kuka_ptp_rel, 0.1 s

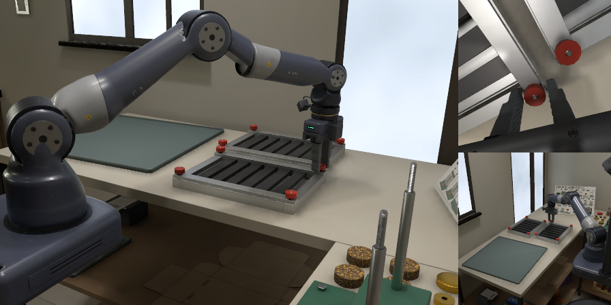R joints 35 68 34 0 78 -111, 588 -376 48, -1 0 -100, 97 -24 -1, 32. Torso joints 511. Base. Camera -517 -711 445, 84 45 -31, 48 -88 1

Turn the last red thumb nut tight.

PTP_REL {A1 0.04, A2 0.01, A3 -0.03, A4 0.11, A5 0.08, A6 9.02}
GRIP(19.4)
